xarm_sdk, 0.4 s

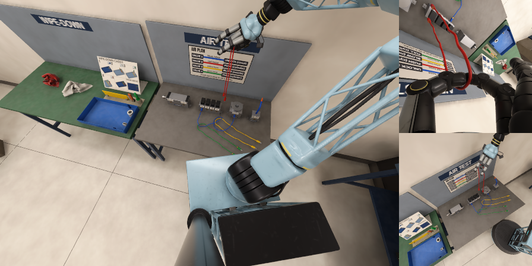R 712 -73 634, 26 48 -83, -32 86 40, 0, tips 0 -10 157, 30 95 176, 0 6 161, -30 94 176. Camera 2 195 1092, 45 -6 -89, -13 -99 0
arm.set_servo_cartesian([712.5, -73.3, 633.8, 154.6, 22.5, -169.7])
arm.set_gripper_position(0)
arm.move_thumb(0.0, -9.9, 157.2)
arm.move_index(30.3, 94.6, 176.0)
arm.move_middle(0.0, 6.0, 161.0)
arm.move_ring(-30.3, 94.4, 176.3)

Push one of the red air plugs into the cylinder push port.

arm.set_servo_cartesian([659.7, 14.6, 617.6, 153.6, 19.7, -173.6])
arm.move_thumb(0.0, 4.3, 147.5)
arm.move_index(30.3, 94.4, 175.9)
arm.move_middle(0.0, -20.7, 141.3)
arm.move_ring(-30.3, 94.9, 176.5)
